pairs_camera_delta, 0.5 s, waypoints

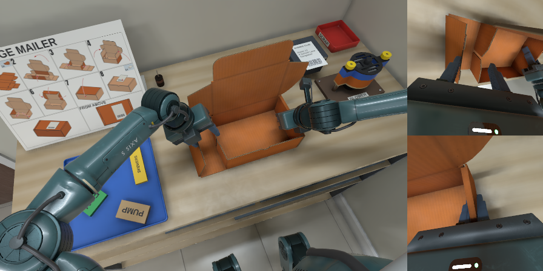R 251 -59 754, -13 -6 99, 95 -28 10, 9. L 4 5 656, 43 32 84, 85 -45 -26, 60. Base. Camera 678, -5 -47 -88

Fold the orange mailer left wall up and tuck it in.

R: position x=+3 y=+3 z=+11 rotation rx=+0.6 ry=-0.4 rz=-0.2 grip=-1 | L: position x=+13 y=+1 z=+12 rotation rx=+1.9 ry=+5.8 rz=-3.4 grip=+1 | base forward=+0 left=+0 turn_left=+0.0
